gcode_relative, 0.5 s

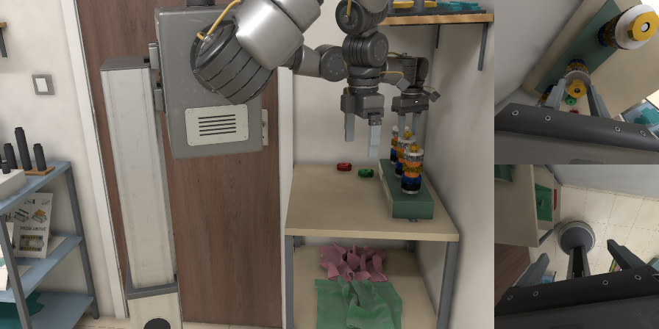R 377 -89 342, 0 0 -100, 0 -100 0, 110. L 732 309 221, 0 0 -100, -99 -16 0, 42. Base. Camera -60 -998 670, 18 92 -35, 98 -20 -4

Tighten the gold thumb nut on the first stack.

T2 G91 G1 X0.2 Y0.0 Z0.0 A0.0 B0.0 C6.6 S20.0
